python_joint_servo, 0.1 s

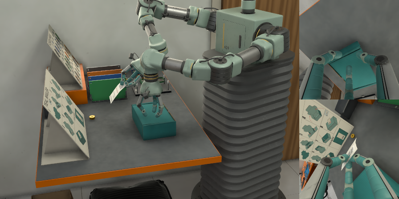R joints 109 29 -127 117 -161 88 93, 596 -189 178, 70 -20 -68, -66 18 -73, 0, tips 0 -10 146, 6 3 146, -6 2 146. L joints 82 14 -78 69 -141 118 -1, 592 71 134, 0 0 -100, 97 -25 0, 43, tips 0 29 147, 25 -15 146, -25 -15 147. Torso joints 423. Base. Camera 1343 1442 887, -43 -80 -40, -87 49 -3
right.servo_j([1.902, 0.502, -2.222, 2.037, -2.815, 1.530, 1.620])
right.gripper.move(0.000)
right.move_thumb(0.000, -0.010, 0.146)
right.move_index(0.006, 0.003, 0.146)
right.move_middle(-0.006, 0.002, 0.146)
left.servo_j([1.424, 0.245, -1.368, 1.209, -2.465, 2.061, -0.013])
left.gripper.move(0.043)
left.move_thumb(0.000, 0.029, 0.147)
left.move_index(0.025, -0.015, 0.146)
left.move_middle(-0.025, -0.015, 0.147)
torso.move(0.423)
base.move(0.000, 0.000, 0.000)

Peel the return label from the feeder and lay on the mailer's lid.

right.servo_j([1.914, 0.350, -2.160, 2.067, -2.738, 1.637, 1.669])
right.move_thumb(0.000, -0.005, 0.144)
right.move_index(-0.001, -0.001, 0.142)
right.move_middle(0.002, -0.001, 0.142)
left.servo_j([1.425, 0.246, -1.367, 1.210, -2.464, 2.062, -0.013])
left.move_thumb(0.000, 0.030, 0.147)
left.move_index(0.025, -0.015, 0.147)
torso.move(0.422)
